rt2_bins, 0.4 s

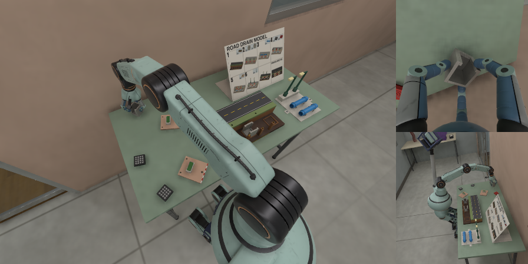R 695 6 47, 16 6 -99, 90 39 17, 52, tips 0 -33 146, 30 16 146, -30 17 146. Base. Camera 27 162 704, 40 -37 -84, -68 -73 0

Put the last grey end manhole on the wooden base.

0 102 105 164 128 128 110 189 128 128 128 127 128 128 129 129 128 128 128 128
